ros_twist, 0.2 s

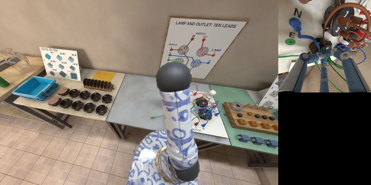R 440 -93 96, -2 -62 -79, 1 -79 62, 2, tips 0 -3 142, 11 4 145, -11 4 145. Base. Head 12 52. Camera 13 167 716, 61 12 -78, 20 -98 0

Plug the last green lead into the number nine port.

twist: {linear: {x: -0.003, y: -0.006, z: -0.035}, angular: {x: 0.00, y: 0.00, z: 0.00}}
gripper: {position: 0.019}
thumb: {thumb_x: 0.000, thumb_y: 0.000, thumb_z: 0.000}
index: {index_x: 0.000, index_y: 0.000, index_z: 0.000}
middle: {middle_x: 0.000, middle_y: 0.000, middle_z: 0.000}
cmd_vel: {linear: {x: 0.000, y: 0.000}, angular: {z: 0.00}}
head: {pan: 0.00, tilt: 0.00}
